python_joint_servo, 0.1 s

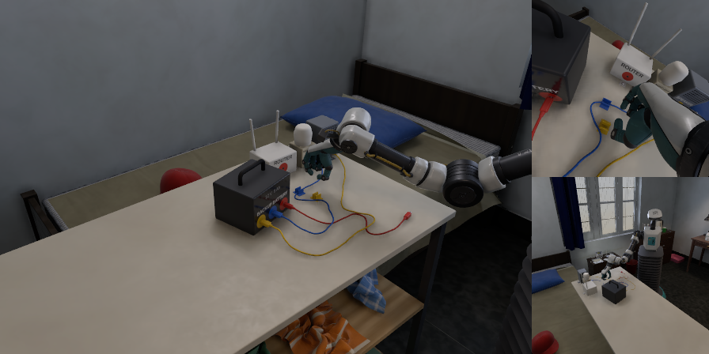R joints 52 16 68 -3 -82 42, 665 -408 58, 9 16 -98, 68 -73 -5, 10, tips 17 29 106, 18 65 107, 6 43 74, -10 40 66, -22 39 59. Torso joints 244. Base. Camera 673 795 767, 10 -86 -51, -99 -11 -1
arm.servo_j([0.912, 0.279, 1.187, -0.051, -1.426, 0.729])
arm.gripper.move(0.010)
arm.move_thumb(0.017, 0.029, 0.106)
arm.move_index(0.018, 0.065, 0.107)
arm.move_middle(0.006, 0.043, 0.074)
arm.move_ring(-0.010, 0.040, 0.066)
arm.move_little(-0.022, 0.039, 0.059)
torso.move(0.244)
base.move(0.000, 0.000, 0.000)

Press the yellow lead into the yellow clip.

arm.servo_j([0.911, 0.278, 1.188, -0.053, -1.425, 0.729])
arm.move_index(0.017, 0.066, 0.107)
arm.move_middle(0.006, 0.043, 0.075)
arm.move_ring(-0.010, 0.040, 0.065)
arm.move_little(-0.021, 0.039, 0.059)
